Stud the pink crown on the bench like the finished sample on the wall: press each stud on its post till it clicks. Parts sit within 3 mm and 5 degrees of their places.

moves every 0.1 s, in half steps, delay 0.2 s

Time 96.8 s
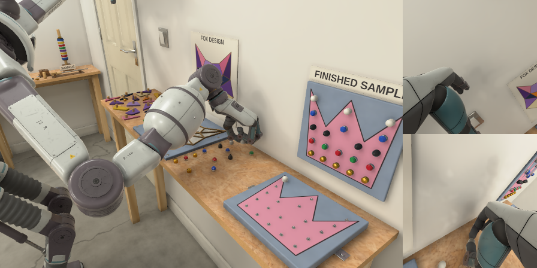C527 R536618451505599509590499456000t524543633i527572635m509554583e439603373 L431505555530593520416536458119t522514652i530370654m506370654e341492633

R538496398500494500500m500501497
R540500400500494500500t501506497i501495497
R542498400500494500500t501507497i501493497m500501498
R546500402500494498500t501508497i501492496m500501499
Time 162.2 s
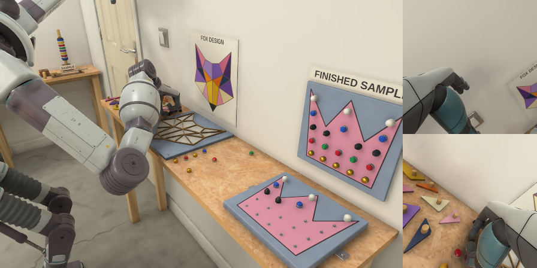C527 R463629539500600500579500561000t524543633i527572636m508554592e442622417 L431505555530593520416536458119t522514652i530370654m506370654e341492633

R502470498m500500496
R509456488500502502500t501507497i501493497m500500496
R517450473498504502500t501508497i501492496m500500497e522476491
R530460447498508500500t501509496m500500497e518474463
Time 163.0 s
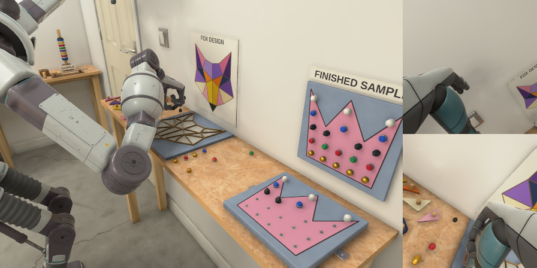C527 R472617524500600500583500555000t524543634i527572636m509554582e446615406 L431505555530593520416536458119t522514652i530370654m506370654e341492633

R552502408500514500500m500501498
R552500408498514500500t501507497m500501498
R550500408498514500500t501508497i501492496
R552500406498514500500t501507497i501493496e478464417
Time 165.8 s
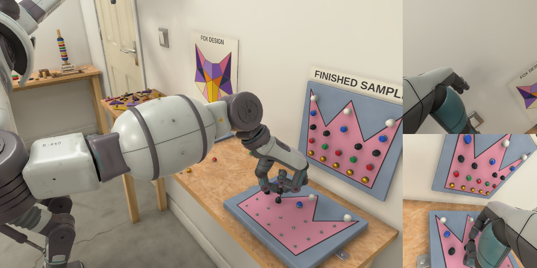C527 R551617380499600501599501486000t524543634i527572636m509556579e421566334 L431505555530593520416536458119t522514652i530370654m506370654e341492633

R532512445498508498500
R520518463
R513518481498504500500
R506512494t502511495i502490495
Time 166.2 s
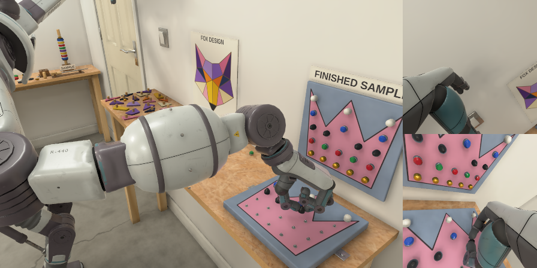C527 R558619368500600501598501480000t524543634i527572636m509556579e423569336 L431505555530593520416536458119t522514652i530370654m506370654e341492633

Rt501507496i501493496
Rt501506497i501494497
hold
hold
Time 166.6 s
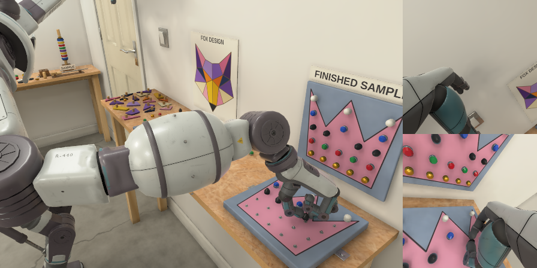C527 R559621367499600500598501479000t524543634i527572636m509556579e423570337 L431505555530593520416536458119t522514652i530370654m506370654e341492633

R502502500
R502504502
R502506502
R502508500
R500510500
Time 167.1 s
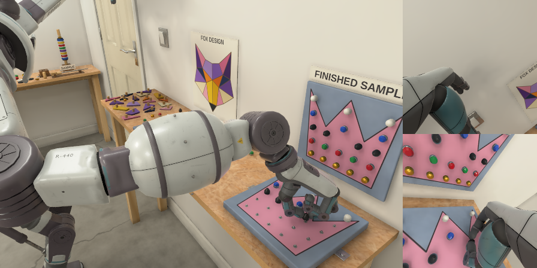C527 R559621367499600500598501479000t524543634i527572636m509556579e424571338 L431505555530593520416536458119t522514652i530370654m506370654e341492633

R500510500
R500506500
Rt501507497i501493496
hold
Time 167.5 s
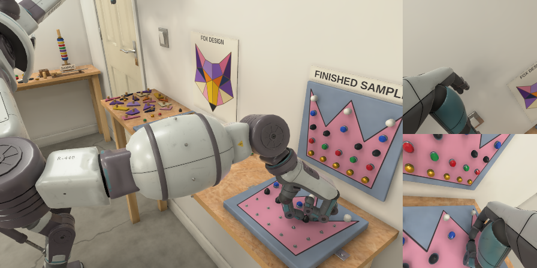C527 R559623367499600500598501479000t524543634i527572636m509556579e424572338 L431505555530593520416536458119t522514652i530370654m506370654e341492633

Rt502508496i502492495
Rt501507497i501493497
R500500500t500502499i500498499
R500498500t500499500i499500500
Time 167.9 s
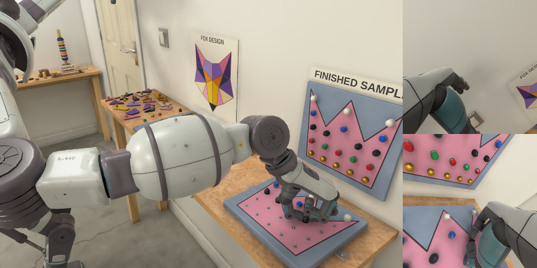C527 R559623367499600500598501479000t524543634i527572636m509556579e424572338 L431505555530593520416536458119t522514652i530370654m506370654e341492633

Ri500501500
Rt500498500i500501500
Ri500502500
Rt500497500i500503500
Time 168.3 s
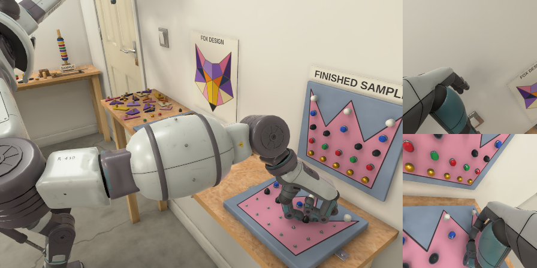C527 R559623367499600500598501479002t524542634i527573636m509556579e424572338 L431505555530593520416536458119t522514652i530370654m506370654e341492633

R500498500t500496500i499505500m500499506
R500496500i499504499m500500507
R500490500m500500507
R500486500t501504500i501497500m500499510
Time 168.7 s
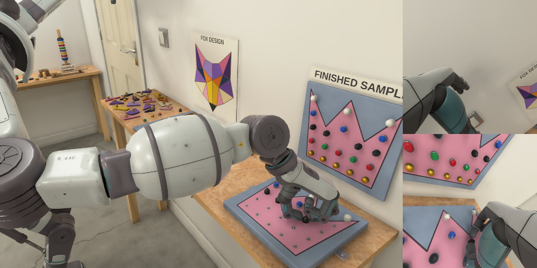C527 R559623367499600500598501479007t524539634i526577636m509555582e424571338 L431505555530593520416536458119t522514652i530370654m506370654e341492633

R500480498t501507500i501495500
R498480498
R498486496i500495500
R498496496500500500500t499502500i500495500
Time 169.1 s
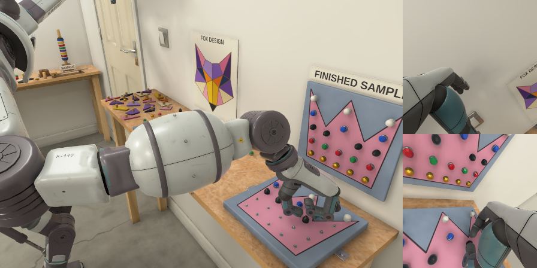C527 R559619367500600500598500479001t524543634i527575636m509554593e424569337 L431505555530593520416536458119t522514652i530370654m506370654e341492633

Rt499503500i500495500
R500502500t500503500i501495500
R500504500t500504500i500495500
R500506500t500504500i500497500
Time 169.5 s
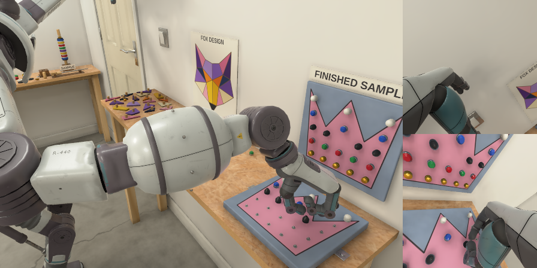C527 R559618366500600500598500479000t524546634i527569636m509554593e423569337 L431505555530593520416536458119t522514652i530370654m506370654e341492633

R500508500t500501499i500498499
R500512500t501502498i501497498m500500497
R500520500m500500496
R500524500m500499496
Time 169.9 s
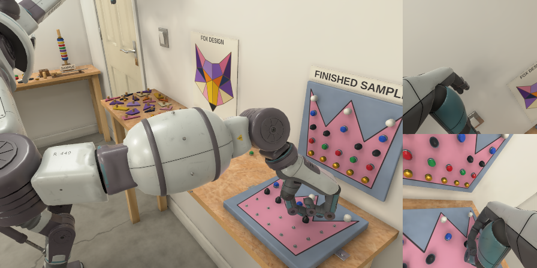C527 R559619366500600500598500479000t524549634i528566636m509554593e423570337 L431505555530593520416536458119t522514652i530370654m506370654e341492633

R498530500t500504499i500497499m500500497
R500536500t500506498i500496499m500500497
Rt500504499i500497500m500501497
hold
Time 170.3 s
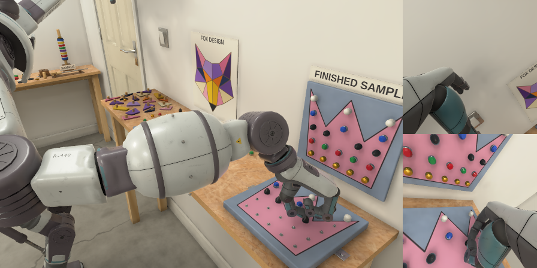C527 R559620366501600500598499479000t524548632i528565633m509554588e423571337 L430504556530593520416536458119t522514652i530370654m506370654e341492633

Rt501504500
hold
R500530500
R500516500
R502500500
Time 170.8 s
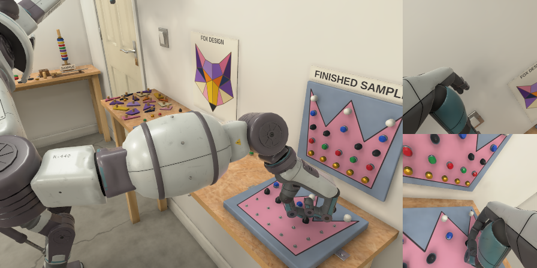C527 R559621366501600500598499479000t524548632i528564633m509555586e423571337 L430505556530593520416536458119t522514652i530370654m506370654e341492633

R516482499
R534468501
R552472500t501504498e542532546
R564486501t501505498i501496498e555556570
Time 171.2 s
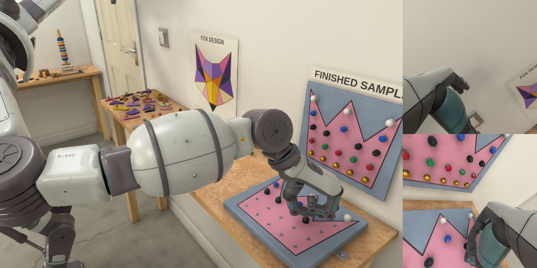C527 R563617366500600500598500479000t524549633i528564635m509555586e426572340 L431505555530593520416536458119t522514652i530370654m506370654e341492633

R568498503m500500499e562558581
R566502503t501506498i501495498m500500498e559536576
R556500502498500498500t501506497i501495497m500500497
R542500500t501506497i501494497
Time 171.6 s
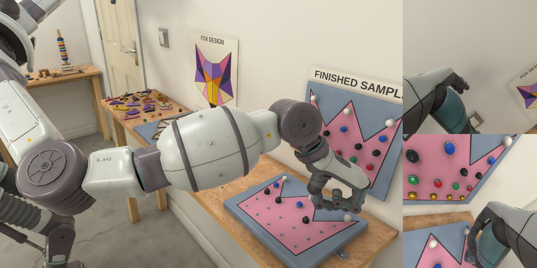C527 R577615366499600501598501479000t524549633i528564635m509555585e439581356 L431505555530593520416536458119t522514652i530370654m506370654e341492633

R524498499t501505498i501496498m500500496
R510500500t500501499i500499500m500501497
Rm500501500
Ri500500499m500500503
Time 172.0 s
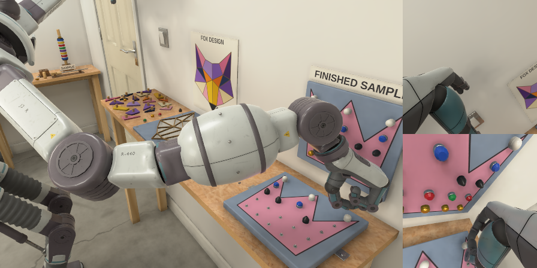C527 R583615366500600500598500479000t524549633i528565635m509555580e445581362 L431505555530593520416536458119t522514652i530370654m506370654e341492633

Rm500499504
R498510500
R498524498t501501499
R500528498m500500501
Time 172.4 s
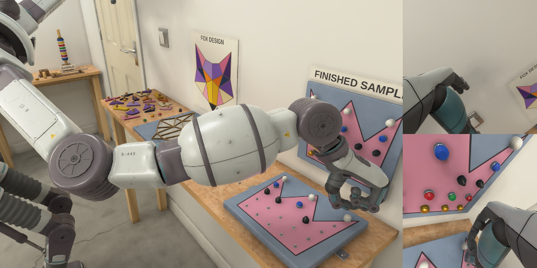C527 R583616366500600500598500479000t524549633i528566635m509554584e445582362 L431505555530593520416536458119t522514652i530370654m506370654e341492633

R500524500
R500522500
R500524500i500499500
R500534500t501505498i501496499
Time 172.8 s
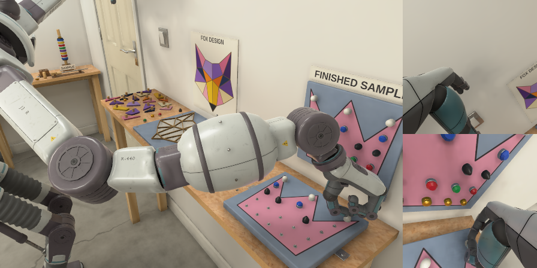C527 R583620366500600500598500479000t524548632i528565634m509554585e444583362 L431505555530593520416536458119t522514652i530370654m506370654e341492633

R500542500t501508497i501493497m500500498
R500544500m500500497
Rm500500496
Rt502508499i501493499m500500497
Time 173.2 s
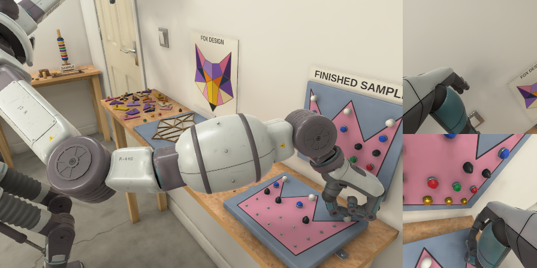C527 R583621366502600500598498479000t524549631i529564632m509554583e444584362 L430504556530593520416536458119t522514652i530370654m506370654e341492633

Rm500501497
hold
R502530498i500493499
R502514500
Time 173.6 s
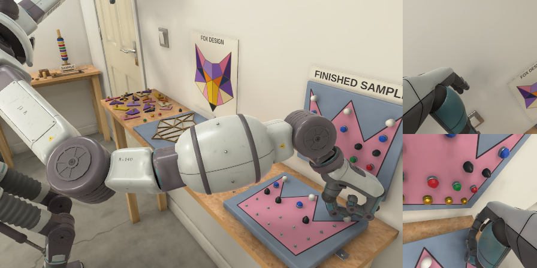C527 R583621366502600500598498479000t524549631i530564632m509555579e443584362 L430504556530593520416536458119t522514652i530370654m506370654e341492633

R494494506t501506498i500495499m500500501
R483474515t501499500i499504501m500499506
R463466534t501491501i498512501m500499511
R442474557t501490501i498513501m500501509
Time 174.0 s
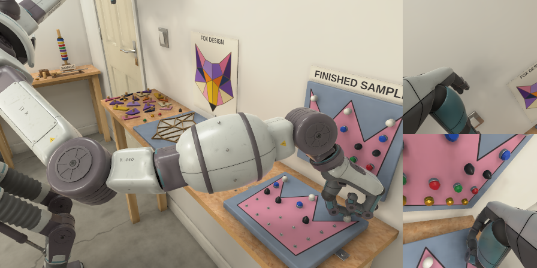C527 R581619368500600500598500479000t523549632i529565634m509555581e442584360 L432505555530593520416535458119t522514652i530370654m506370654e341492633

R429490567m500500507
R429500571t500496500m500500504e456504462
R429502571
R429502571
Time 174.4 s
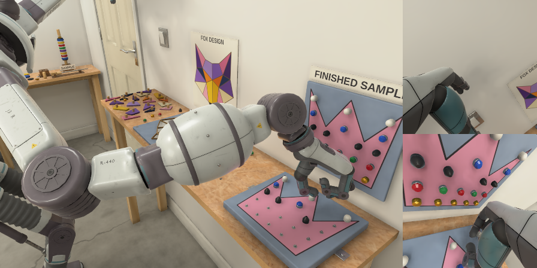C527 R567616382501600499598499479006t524540633i527577635m509554592e433585352 L431504555530593520416536458119t522514652i530370654m506370654e341492633

R427502571
R427500573
R427498573
R429500573
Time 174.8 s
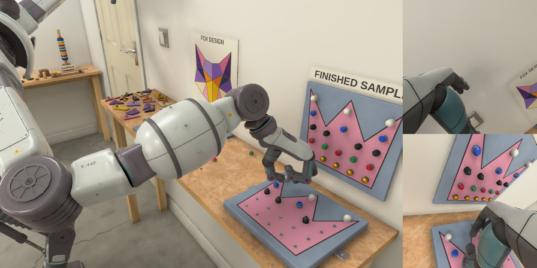C527 R551616397501600499598499479007t524539633i527578635m509555593e427586347 L431505555530593520416535458119t522514652i530370654m506370654e341492633

R429502571
R427502571
R427500571e494512502
R429500573e498514506
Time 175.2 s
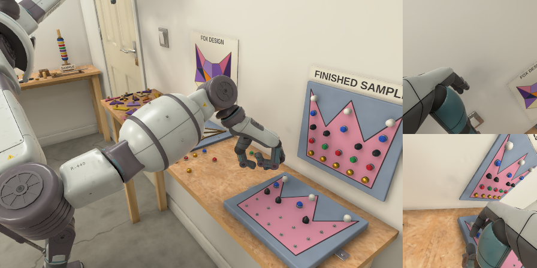C527 R536616413501600500598499479007t524539633i527578635m509555593e423589346 L431505555530593520416535458119t522514652i530370654m506370654e341492633

R429500573e501518512
R431504571
R439506563
R446510554
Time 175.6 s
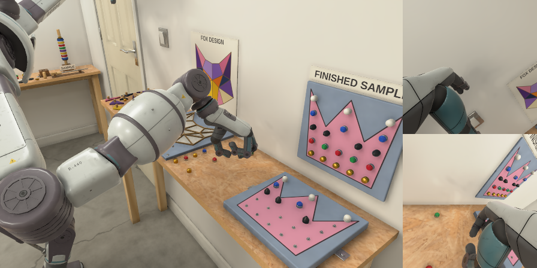C527 R520616428501600500598499479007t524539633i527578635m509555593e422593348 L431505555530593520416536458119t522514652i530370654m506370654e341492633

R458508544
R467508533
R481506521
R492504508500500500500
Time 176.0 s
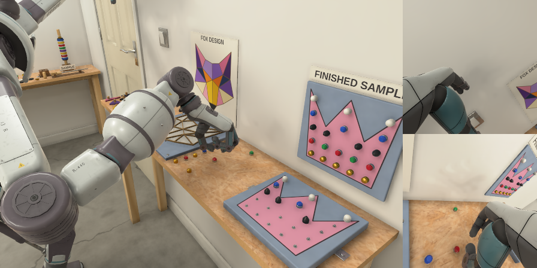C527 R510618438500600500598500479007t524539633i527578635m509555593e423598352 L431505555530593520416536458119t522514652i530370654m506370654e341492633

hold
hold
R500504500t500501500i500499500
R502520506t500498500i500502500
